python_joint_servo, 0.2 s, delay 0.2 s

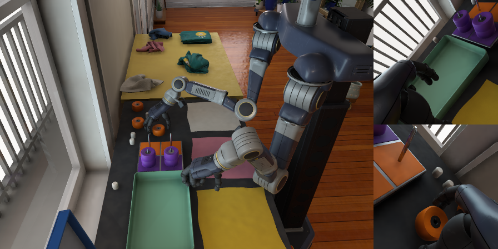R joints -54 41 73 89 -15 -71 -42, 550 -120 23, 0 0 -100, 96 29 0, 75, tips 15 1 124, 24 91 126, 6 92 125, -10 40 66, -21 39 60. L joints 42 25 -2 116 37 -115 -37, 398 339 153, 0 0 -100, -94 35 0, 75, tips 14 -2 124, 24 -91 126, 6 -92 125, -10 -40 66, -21 -39 60. Torso joints 555. Base. Camera 484 958 848, -5 -80 -60, -100 6 0
right.servo_j([-0.938, 0.711, 1.280, 1.546, -0.269, -1.239, -0.728])
right.gripper.move(0.075)
right.move_thumb(0.015, 0.001, 0.124)
right.move_index(0.024, 0.091, 0.126)
right.move_middle(0.006, 0.092, 0.125)
right.move_ring(-0.010, 0.040, 0.066)
right.move_little(-0.021, 0.039, 0.060)
left.servo_j([0.740, 0.431, -0.039, 2.030, 0.641, -2.008, -0.642])
left.gripper.move(0.075)
left.move_thumb(0.014, -0.002, 0.124)
left.move_index(0.024, -0.091, 0.126)
left.move_middle(0.006, -0.092, 0.125)
left.move_ring(-0.010, -0.040, 0.066)
left.move_little(-0.021, -0.039, 0.060)
torso.move(0.555)
base.move(0.000, 0.000, 0.000)

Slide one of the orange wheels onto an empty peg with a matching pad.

right.gripper.move(0.051)
right.move_thumb(0.015, 0.013, 0.124)
right.move_index(0.024, 0.080, 0.126)
right.move_middle(0.006, 0.080, 0.125)
left.gripper.move(0.074)
left.move_index(0.024, -0.092, 0.125)
left.move_little(-0.021, -0.039, 0.059)
